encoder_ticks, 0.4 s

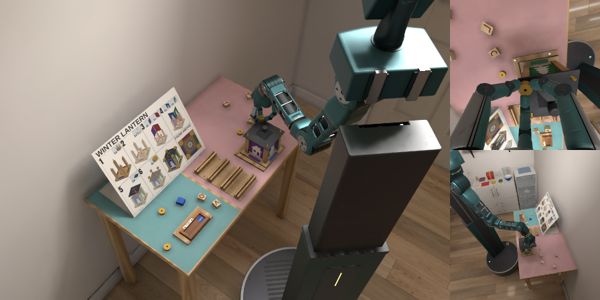R joints -21 13 86 -10 -60 -164, 503 144 146, 0 1 -100, -99 -12 0, 19, tips 0 -17 151, 16 9 151, -16 9 152. Torso joints 840. Base. Camera -717 431 1469, 62 -7 -78, -10 -99 1
1814,2200,3023,1940,1365,179,19,0,-17,151,16,9,151,-16,9,152,840,0,0,2048

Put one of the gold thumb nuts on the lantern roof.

1814,2199,3013,1936,1376,185,5,0,-5,146,2,0,143,-2,0,144,840,0,0,2048
